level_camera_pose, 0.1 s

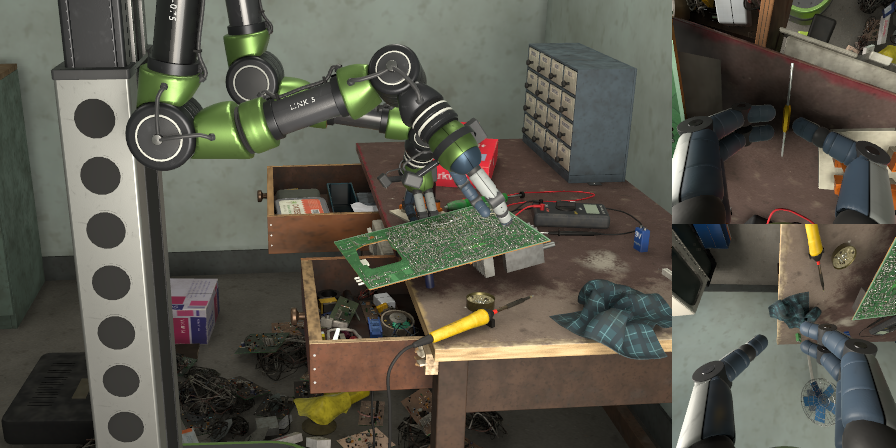R 225 412 1191, 56 82 13, -22 -1 98, 36, tips 0 -27 146, 12 26 147, -12 26 147. L 165 634 1697, 4 99 -15, -27 15 95, 17, tips 0 17 129, 12 -17 131, -12 -17 130. Base. Camera 637, 0 34 94, 100 1 0
R556603548556582513478499598036t500500500i500500500m500500500 L541659674504599485473515595017t500500500i500500500m500500500 B500500500

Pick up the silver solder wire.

L541660674504599485473515595017
